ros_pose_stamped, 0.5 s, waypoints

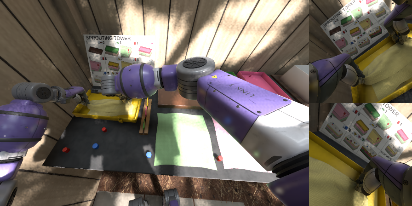R 589 65 27, 0 0 -100, 95 -31 0, 2, tips 15 30 124, 21 45 124, 5 47 125, -12 47 122. L 587 273 49, 4 -1 -100, -95 31 -4, 0, tips 13 -41 125, 21 -53 126, 4 -48 124, -13 -48 121. Base. Camera 168 -16 482, 61 -13 -78, -21 -98 0
right_pose: {position: {x: 0.5891, y: 0.0646, z: 0.0269}, orientation: {x: -0.809, y: -0.587, z: 0.000, w: 0.002}}
right_gripper: {position: 0.0016}
right_thumb: {thumb_x: 0.0149, thumb_y: 0.0299, thumb_z: 0.1240}
right_index: {index_x: 0.0205, index_y: 0.0454, index_z: 0.1239}
right_middle: {middle_x: 0.0047, middle_y: 0.0475, middle_z: 0.1250}
right_ring: {ring_x: -0.0122, ring_y: 0.0466, ring_z: 0.1220}
left_pose: {position: {x: 0.5866, y: 0.2727, z: 0.0490}, orientation: {x: -0.586, y: 0.810, z: -0.016, w: 0.014}}
left_gripper: {position: 0.0000}
left_thumb: {thumb_x: 0.0134, thumb_y: -0.0409, thumb_z: 0.1248}
left_index: {index_x: 0.0208, index_y: -0.0527, index_z: 0.1263}
left_middle: {middle_x: 0.0041, middle_y: -0.0482, middle_z: 0.1244}
left_ring: {ring_x: -0.0130, ring_y: -0.0476, ring_z: 0.1212}
base: {forward: 0.0000, left: 0.0000, turn_left: 0.000}

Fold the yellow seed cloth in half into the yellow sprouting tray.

right_pose: {position: {x: 0.5891, y: 0.0646, z: 0.0257}, orientation: {x: -0.810, y: -0.586, z: 0.000, w: 0.000}}
right_gripper: {position: 0.0001}
right_thumb: {thumb_x: 0.0163, thumb_y: 0.0395, thumb_z: 0.1220}
right_index: {index_x: 0.0200, index_y: 0.0405, index_z: 0.1222}
right_middle: {middle_x: 0.0047, middle_y: 0.0452, middle_z: 0.1239}
right_ring: {ring_x: -0.0122, ring_y: 0.0465, ring_z: 0.1220}
left_pose: {position: {x: 0.5951, y: 0.2648, z: 0.0673}, orientation: {x: -0.588, y: 0.809, z: -0.012, w: 0.013}}
left_thumb: {thumb_x: 0.0159, thumb_y: -0.0538, thumb_z: 0.1204}
left_index: {index_x: 0.0200, index_y: -0.0432, index_z: 0.1232}
left_middle: {middle_x: 0.0043, middle_y: -0.0481, middle_z: 0.1241}
left_ring: {ring_x: -0.0130, ring_y: -0.0483, ring_z: 0.1216}
